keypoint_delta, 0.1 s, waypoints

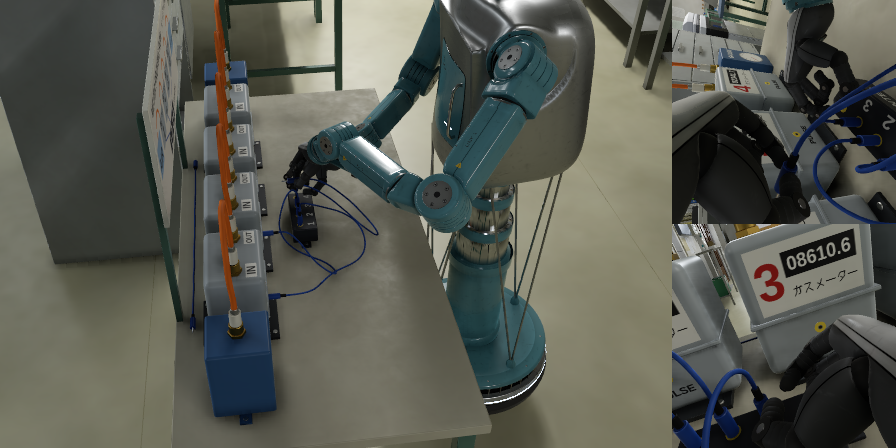R -101 1140 1513, -34 52 -78, -92 -3 39, 6, tips 21 31 107, 18 59 107, 7 45 63. L -108 1040 1431, -54 84 -7, 13 0 -99, 2, tips 18 -34 106, 19 -57 108, 6 -46 62. Base. Camera 1204, 0 63 78, 100 1 0

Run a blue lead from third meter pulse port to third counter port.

R519464551509500498495500503t498495500i499506500m500500507 L503485563499501504500501496t500492495i501508495m500500500 B500500500
